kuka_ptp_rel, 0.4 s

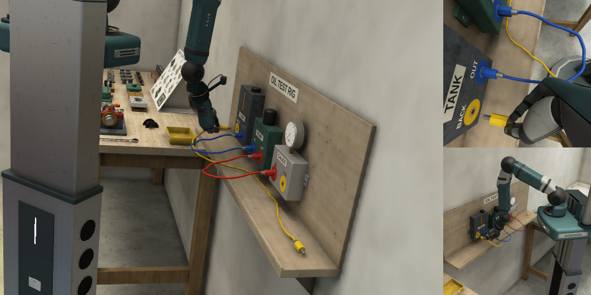R joints 32 59 126 -29 138, 445 -225 87, 84 -4 -55, -53 -30 -79, 0, tips 14 36 124, 16 55 126, 6 45 63. Torso joints 938. Base. Camera -1061 -933 584, 86 39 -32, 45 -88 13

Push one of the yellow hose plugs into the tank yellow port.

PTP_REL {A1 0.02, A2 0.04, A3 -0.04, A4 -0.11, A5 1.06}
SET_thumb({thumb_x 0.3, thumb_y -1.1, thumb_z 0.3})
